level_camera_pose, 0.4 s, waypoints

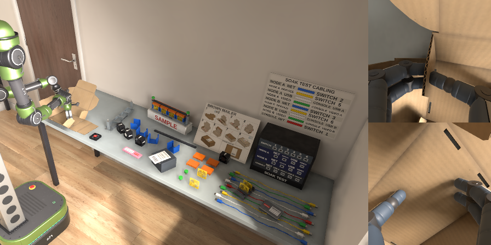R -781 1124 1725, 5 100 1, 36 -1 -93, 73, tips 0 -46 145, 12 44 147, -12 45 146. L -881 1094 1848, -14 95 28, 85 26 -46, 0, tips 0 6 127, 12 -8 129, -12 -7 131. Base. Camera 1143, 4 54 84, 100 -7 0
R305781681505600501536499407073t500500500i500500500m500500500 L280773712486595528585526454000t500500500i500500500m500500500 B500500500

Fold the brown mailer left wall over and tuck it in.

R305784680506600500535498406058t500500501m500492501 L276779706493591542587526458000t500487491i500512494m500512491 B500499500
